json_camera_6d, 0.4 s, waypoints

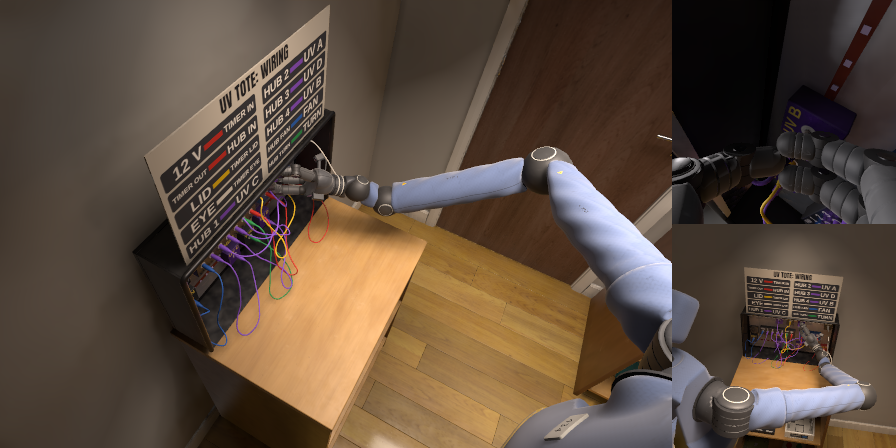R -173 -126 1136, -89 -9 -44, -45 23 86, 0, tips 0 -10 159, 15 4 159, -15 7 160. Base. Camera 1132, 7 -61 -79
{"arm": {"position": [-0.173, -0.126, 1.136], "rotation": [-0.022, -0.970, 0.241, -0.451, 0.225, 0.864], "gripper": 0.000, "thumb": [0.000, -0.010, 0.159], "index": [0.015, 0.004, 0.159], "middle": [-0.015, 0.007, 0.160]}, "base": [0.000, 0.000, 0.000]}

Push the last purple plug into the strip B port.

{"arm": {"position": [-0.170, -0.131, 1.145], "rotation": [0.005, -0.907, 0.421, -0.362, 0.390, 0.846], "gripper": 0.000, "thumb": [0.000, -0.005, 0.156], "index": [0.015, 0.004, 0.159], "middle": [-0.015, 0.003, 0.159]}, "base": [0.000, 0.000, 0.000]}
